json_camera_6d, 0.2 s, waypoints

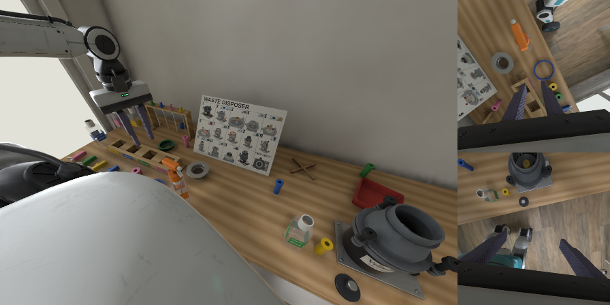R 314 192 100, 0 74 67, 71 47 -52, 128. L -284 -48 509, 1 74 67, -70 48 -52, 35. Base. Head 45 42. Camera 565, 0 -74 -67
{"right": {"position": [0.314, 0.192, 0.100], "rotation": [0.705, -0.473, 0.528, 0.709, 0.471, -0.525], "gripper": 0.128}, "left": {"position": [-0.284, -0.048, 0.509], "rotation": [0.712, 0.467, -0.524, -0.702, 0.482, -0.525], "gripper": 0.035}, "base": [0.000, 0.000, 0.000], "head": [0.783, 0.732]}

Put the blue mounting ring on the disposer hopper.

{"right": {"position": [0.314, 0.192, 0.099], "rotation": [0.705, -0.474, 0.527, 0.709, 0.472, -0.524], "gripper": 0.128}, "left": {"position": [-0.282, -0.048, 0.509], "rotation": [0.714, 0.468, -0.521, -0.700, 0.484, -0.525], "gripper": 0.035}, "base": [0.000, 0.000, 0.036], "head": [0.772, 0.734]}
